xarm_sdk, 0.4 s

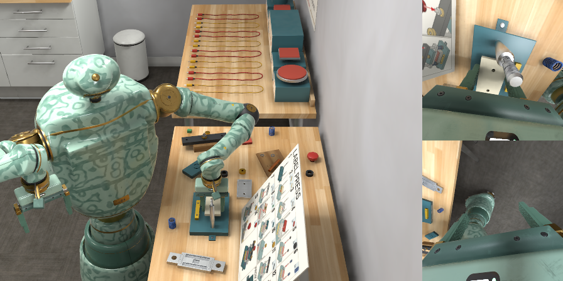R 360 -278 1143, 0 0 -100, 0 -100 0, 110. L 337 263 861, 1 0 -100, -58 -81 -1, 55. Base. Camera 1437 -407 2147, -68 41 -61, 54 84 -3
right.set_servo_cartesian([359.6, -277.6, 1142.8, -180.0, 0.1, 0.0])
right.set_gripper_position(850)
left.set_servo_cartesian([337.4, 263.1, 860.6, -179.5, -0.7, -35.6])
left.set_gripper_position(428)
base.move(0.0, 0.0, 0.0)

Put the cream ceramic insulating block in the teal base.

right.set_servo_cartesian([359.3, -277.6, 1142.9, -180.0, 0.0, 0.0])
left.set_servo_cartesian([337.1, 263.6, 857.7, -180.0, -0.2, -35.4])
left.set_gripper_position(349)
base.move(-0.1, 0.1, 0.0)
